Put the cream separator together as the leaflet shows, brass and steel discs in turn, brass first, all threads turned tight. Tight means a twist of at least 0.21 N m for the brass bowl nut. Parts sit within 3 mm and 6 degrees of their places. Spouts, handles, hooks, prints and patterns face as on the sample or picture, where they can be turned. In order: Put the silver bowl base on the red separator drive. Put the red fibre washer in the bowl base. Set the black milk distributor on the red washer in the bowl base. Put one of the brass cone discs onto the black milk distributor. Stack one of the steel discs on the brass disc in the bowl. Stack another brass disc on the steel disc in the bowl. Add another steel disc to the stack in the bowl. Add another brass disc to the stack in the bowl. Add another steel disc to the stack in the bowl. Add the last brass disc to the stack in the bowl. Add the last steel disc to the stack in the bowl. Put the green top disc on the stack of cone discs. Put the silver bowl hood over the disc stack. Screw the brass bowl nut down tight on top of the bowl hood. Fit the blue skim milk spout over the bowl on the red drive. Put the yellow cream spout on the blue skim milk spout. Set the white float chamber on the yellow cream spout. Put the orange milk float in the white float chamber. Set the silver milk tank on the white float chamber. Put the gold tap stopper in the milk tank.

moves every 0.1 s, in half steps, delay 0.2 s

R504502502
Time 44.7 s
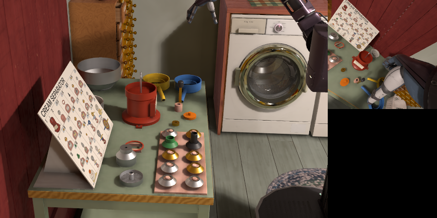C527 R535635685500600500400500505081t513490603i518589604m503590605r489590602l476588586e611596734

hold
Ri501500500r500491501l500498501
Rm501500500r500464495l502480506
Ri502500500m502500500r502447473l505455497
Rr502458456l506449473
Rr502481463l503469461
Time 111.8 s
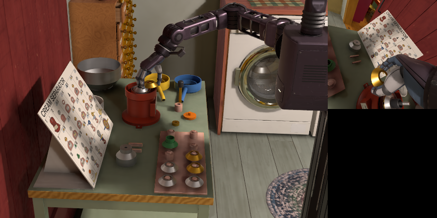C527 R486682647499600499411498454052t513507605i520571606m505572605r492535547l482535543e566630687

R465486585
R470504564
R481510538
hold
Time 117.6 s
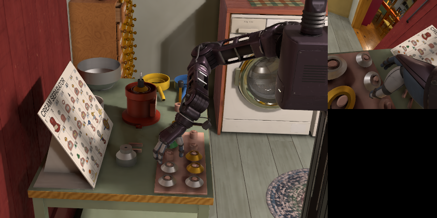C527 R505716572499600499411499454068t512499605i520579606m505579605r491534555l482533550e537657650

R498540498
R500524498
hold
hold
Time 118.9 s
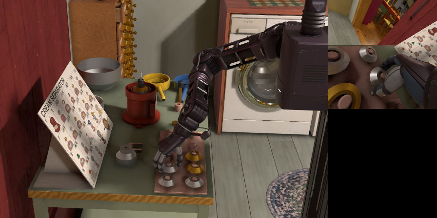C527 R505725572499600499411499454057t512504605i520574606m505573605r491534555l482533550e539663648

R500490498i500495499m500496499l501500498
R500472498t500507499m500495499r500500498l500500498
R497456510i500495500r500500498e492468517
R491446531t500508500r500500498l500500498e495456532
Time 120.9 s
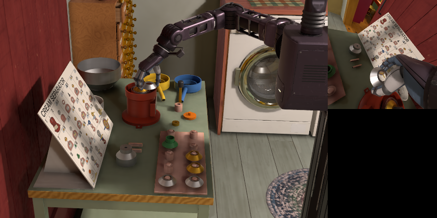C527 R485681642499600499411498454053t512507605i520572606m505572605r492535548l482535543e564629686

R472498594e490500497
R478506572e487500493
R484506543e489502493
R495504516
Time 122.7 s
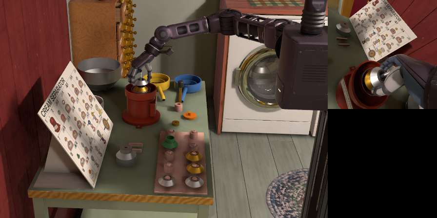C527 R477692670499600499411499454053t512507605i520572606m505572605r492535548l482535543e562636685

hold
Rt501509500m500496500r500501499
R500500498
hold
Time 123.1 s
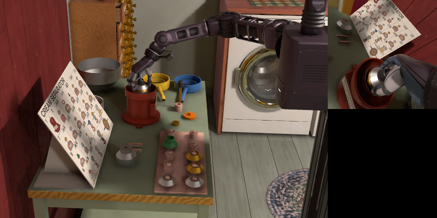C527 R477696670499600499411499454053t512507605i520572606m505572605r492535548l482535543e562638684

hold
Rt501507500i500496500m500497500
R502494496t500502500i500499500m500499500
R502474496t500499500i500501500m500501500
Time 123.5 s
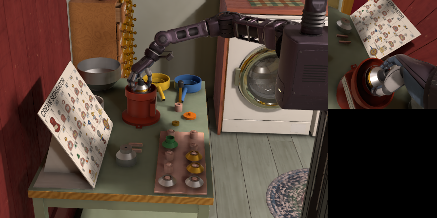C527 R477697670499600500411499454053t513506605i520572606m505572605r492536547l482535543e562638684

R505452490500498500500t500497500i500503500m500503500
R519444462500494500500t500495500i500505500m500505500e519468514
R536452429500492500500t500494500i500506500m500507500r500500503l500500501
R550476410500490500500t500496500m500505500r500499503l501498505
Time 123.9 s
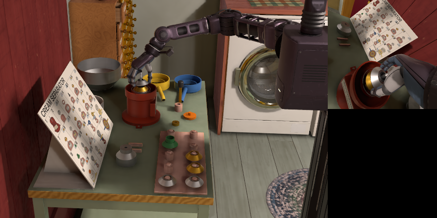C527 R478690669499600499412499453057t513504605i520574606m506574606r492536547l482535543e563636685

R555500402500490500500r500498506l500499503
R557518402500492500500r500500503
R558528407498492500500r500500503l500500501
R558534407498492500500r500500502
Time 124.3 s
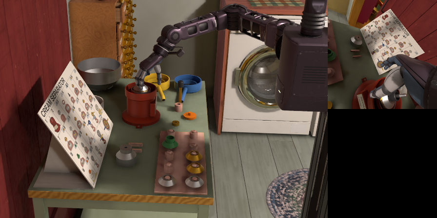C527 R488687650498600500415499447068t513499605i520579606m506580606r492534552l482534547e567631688

R560540407498494498500
R560544407500494498500r500500502l500500501
R558544411500494500500l500500501
R558546411r500500501l500500501e475530482
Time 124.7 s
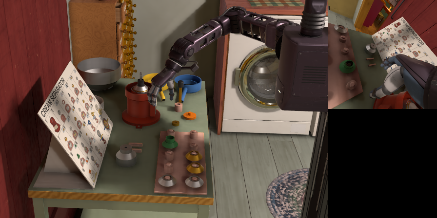C527 R500695631499600499418499443068t513499605i520579606m506580606r492534554l482533547e568634688

R558546413498496500500l501499502e472534478
R558546413
R558546413500498500500
R558544413500498500500
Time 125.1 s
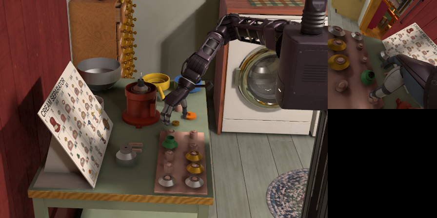C527 R512704613499600499420499440068t513499605i520579606m506580606r492534555l482533549e563640684

R555542416
R546534430
R530522450
R516512473
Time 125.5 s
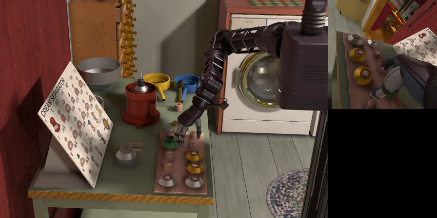C527 R523714595499600499420499439068t513499605i520579606m506580606r492534555l482532550e556653676

R507504489
R502500498
hold
hold
hold
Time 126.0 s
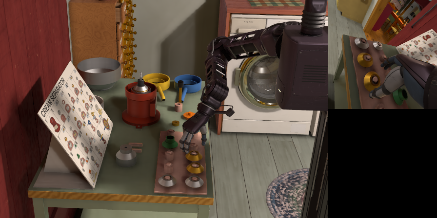C527 R526716590499600499420499439068t513499605i520579606m506580606r492534555l482532550e554659671

R500500500
R500502500
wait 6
R500518498
R500534498
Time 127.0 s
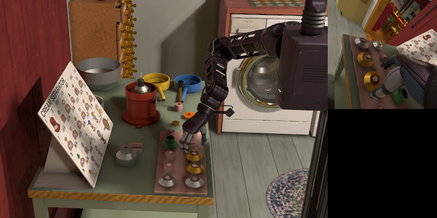C527 R526716591499600499420499439068t513499605i520579606m506580606r492534555l482532550e554659671

R502542498e503514494
R502538498e503514494
R500524498
hold
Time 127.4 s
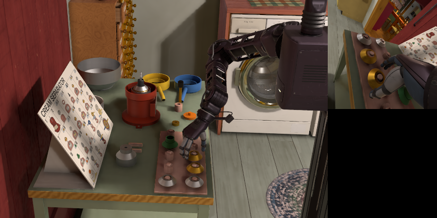C527 R526723591499600499420499439068t513499605i520579606m506580606r492534555l482532550e554661670

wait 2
Rt500509500i500491500m500495500
hold
Ri500497500m500495500
Rt500497500m500495500
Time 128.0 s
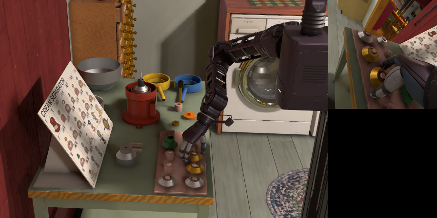C527 R526725591499600499420499439064t513501605i520577606m506579606r492534555l482532550e555663670

Rt500498500i500499500m500499500
Rt500504500i500496500m500498500r500500499l500501499
Rt500509500i499495500m500497500r500500497l500500498
hold
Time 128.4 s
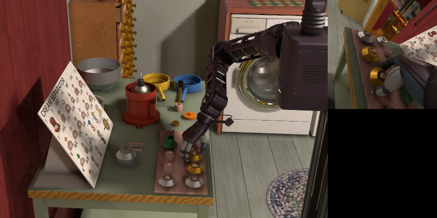C527 R526725591499600499420499439057t513504605i520573606m505573606r492534555l482532550e555663670

R500490498t501508499i499495499m500497499l501500498
R500474498r500500498l501500498
R495458508i500495500m500496499r500500498
R486450521t500508500r500500498l500500498
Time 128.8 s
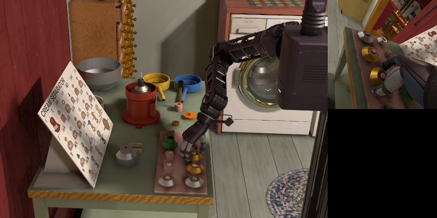C527 R526724591499600499420499439053t513507605i520572605m505572606r492534553l482533548e555662670

R472446542500502500500
R461444561500504500500t499498500i500501500m500500501r500500502l499501503
R451442576500506500500
R458454565m500501500
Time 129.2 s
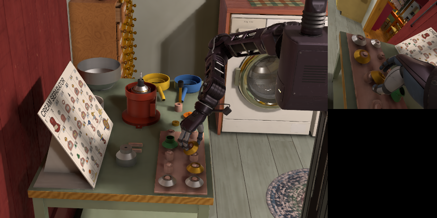C527 R523715595499600499420498440043t513513604i520567605m505569605r492534550l483533545e555655675

R479476532t500498500r500500502
R496494506
Rr500500502l501499501
hold
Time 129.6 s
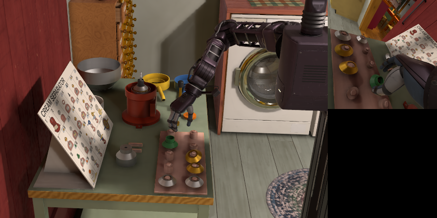C527 R516706608499600499419498442048t512509604i520570605m505570605r492534553l482534549e561645682

hold
hold
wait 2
R510508479500492500500t500505500i500495500m500495500
R522520458500482500500
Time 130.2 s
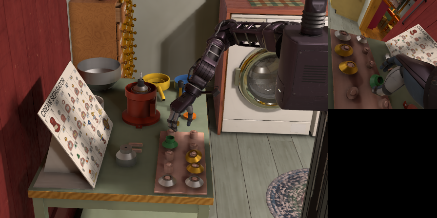C527 R515706608499600499419498442049t512508604i520570605m505570605r492534555l482533550e560645682

R534532435502472498500t500505500m500495500
R541538421502466498500t500503500m500499500
R536534429502470500500t501508499i500496499m500497499r500500498l500500498
R529524448500478500500t500502500i500498500m500499500r499500500l499500500
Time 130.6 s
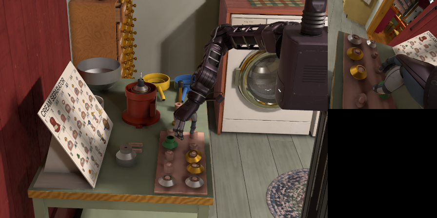C527 R520711598500600499428500431039t512513604i520565605m505565605r492534555l482533550e557648678

R517512471500488500500t500499500i500500501l500500501
Ri500502501l500500501
Ri500501500r500500501
hold
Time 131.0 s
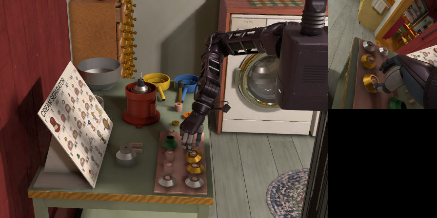C527 R525715589500600500438500421035t513516604i520564606m505564605r491534555l482533550e551654672

R500500498
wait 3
R502506498500494500500
R500512498500488500500
R500516498500488500500
R502516500500492500500
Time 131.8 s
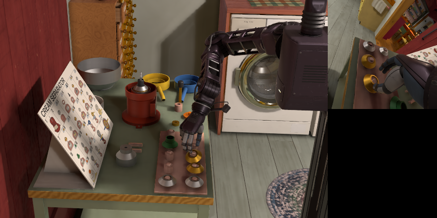C527 R525715589500600500439500421037t513515604i520564605m505564605r491534555l482533550e551654671

R504516500500494500500
R502514500
R502512500
R504508502
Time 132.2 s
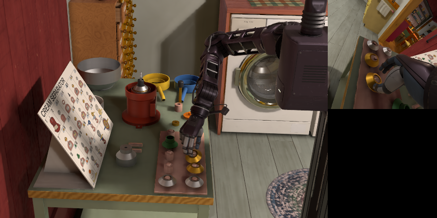C527 R525719589500600500445500417037t513515604i520564605m505564605r491534555l482533550e551654671

R506504504
hold
R504502502
R502502502e500494502
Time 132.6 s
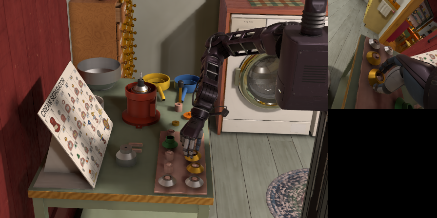C527 R526721590500600500445500416037t513515604i520564605m505564605r491534555l482533550e552655672

R504504502
hold
R502502500
hold
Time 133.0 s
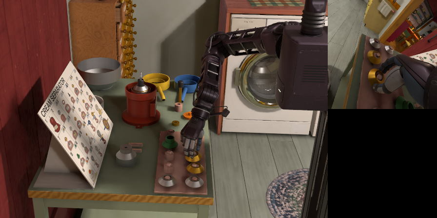C527 R526721591500600500445500416037t513515604i520564605m505564605r491534555l482533550e552654672

hold
R502490500i500499500
R502478498
R500472496
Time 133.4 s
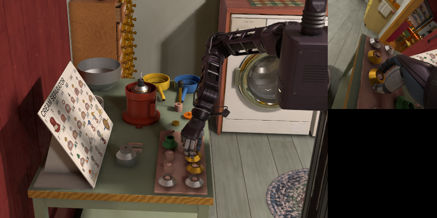C527 R526721591500600500445500416038t513515604i520565605m505565605r491534555l482533550e552654672

R498474496
R500482496
R500494498
hold
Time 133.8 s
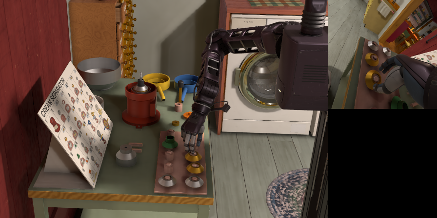C527 R526716591500600500445500416037t513515604i520564605m505564605r491534555l482533550e552652673

hold
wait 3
R498498496500510500500t500488500i500512500m500512500
R498500496500518500500t500485500i500516500m500516500
R499500494500522502500t500487500m500513500
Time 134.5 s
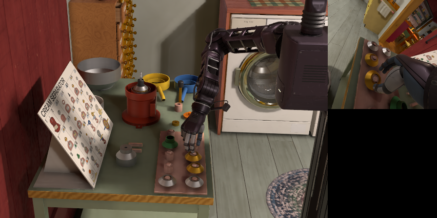C527 R526716591500600500445500417038t513514604i520564606m505564605r491534555l482533550e552651673

R499500494498520502500
hold
R500502498500504500500
hold
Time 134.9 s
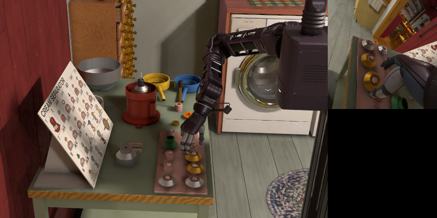C527 R526716590499600499433499426068t512499604i520579606m505579605r491534555l482533550e553655672

hold
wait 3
R502516500
R502534500
R504542500
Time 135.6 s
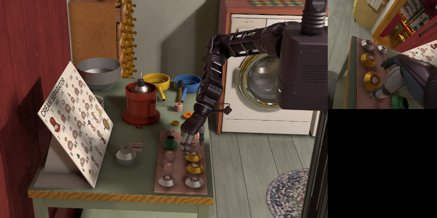C527 R526716590499600499433499426068t512499604i520580606m505580605r491534555l482533550e553656672

R502538498
R502524498
hold
hold
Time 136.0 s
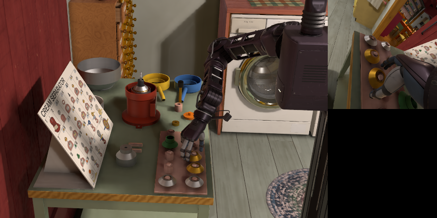C527 R526724590499600499433499426068t512499604i520580606m505580605r491534555l482533550e555660671

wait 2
Rt500505500i500495500m500495500
Ri500491500
Rt500505500i500496500m500495500
Rt500505500i500496500m500495500
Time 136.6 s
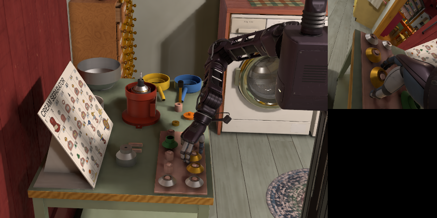C527 R526725590499600499433499426063t513501605i520577606m505577605r491534555l482533550e555661671

Rt500502500i500501500m500499500
Rt500505500i500497500m500498500r500500499
Rt500509500i500495500m500496500r500500497l501500498
hold
Rt501509500i500494500m500495500l501500498
Rr500500498l501500498
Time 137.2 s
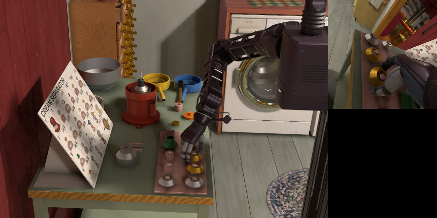C527 R526725590499600499433499426053t512507605i520572606m505572605r491534554l482533549e555661671

Rm500496499r500500498
Rr500500498l500500498
hold
R500498498t501510500r500500498l500500498
R500482498
R500464502e493476507
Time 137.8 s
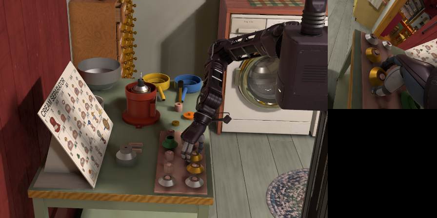C527 R526725590499600499433499426052t513506605i520572606m505571605r492533551l482533546e555661671

R493454515500504500500r500501498l500501499e496462518
R481448533500506500500
R465444553500508500500
R456442570500510500500
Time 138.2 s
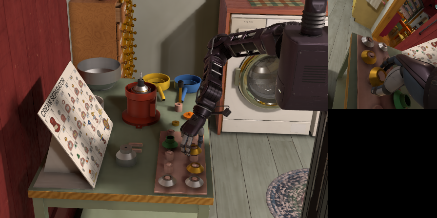C527 R525717592499600499431499427052t513507605i520572606m505571605r492534548l482533544e554656673

R451442580500510500500
R451442580500510500500r500501499l500501499
R451442578500510500500
R451442580502510500500
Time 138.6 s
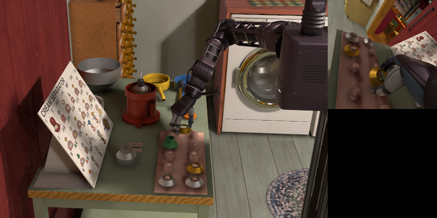C527 R516705608499600499427498432052t513507605i520572606m505571605r492534548l482534544e559644681

R451444580502510500500
R451444580500512500500
R451442580500512500500
R451444580500510500500
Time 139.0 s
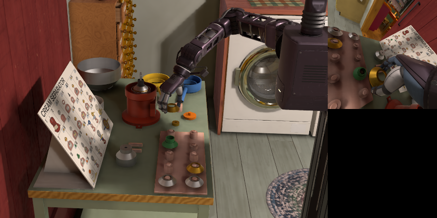C527 R505694625499600499422499437052t513507605i520572606m505571605r492535547l482535543e566635687

R449448582500510500500
R449452584502512500500
R448460586502512500500
R446468588502510500500
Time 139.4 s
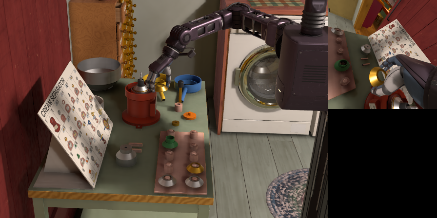C527 R494682642499600498417498444052t513507605i520572606m505571605r492535547l482535543e571630689

R444480588500510500500
R446492586500510500500
R458504569502508500500e473496488
R470510550502506500500
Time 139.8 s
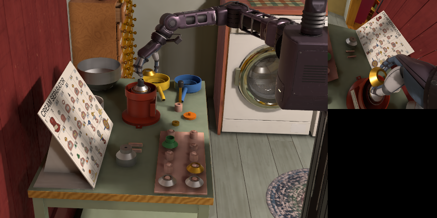C527 R483677661500600498413499450052t513507605i520572606m505571605r492535547l482535543e568629688

R486506525502504502500
R497502506
hold
hold
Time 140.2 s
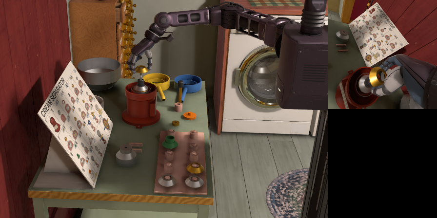C527 R477678670499600499411499453052t513507605i520572606m505571605r492535547l482535543e563629686

hold
hold
hold
R502498496
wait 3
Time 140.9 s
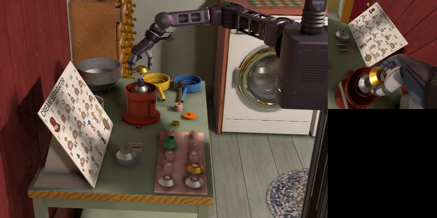C527 R478678670499600499411498454052t513507605i520572606m505571605r492535547l482535543e564629686

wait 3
R500518500
R496540500
R498556500500500498500
R500556498
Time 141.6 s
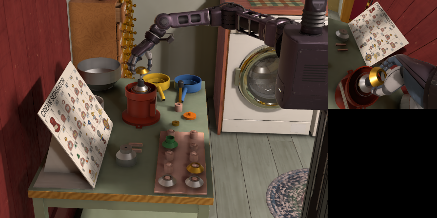C527 R477681671499600499411498454052t513507605i520572606m505571605r492535547l482535543e564630686

R502544496
R502530496
R502528498
R500530498
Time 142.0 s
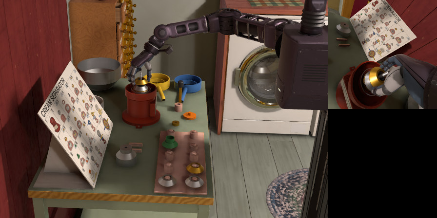C527 R477691670500600499411499454052t513507605i520572606m505571605r492535547l482535543e562635685

R502522498t500509499i498494499r499501500
hold
hold
hold
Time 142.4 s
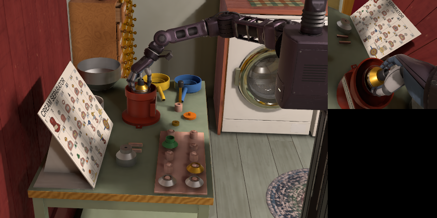C527 R477697671500600499411499454052t513507605i520571605m505571605r491535547l482535543e561637684

Ri500495500
Rt500504500i500498500m500499500
R500492498t500499500i500501500m500501500
R500472496t500498500i500502500m500502500
R503452488t500496500i500504500m500504500e503474506
R506446456t500493500i500507500m500507500r500500501l500500501e503466506
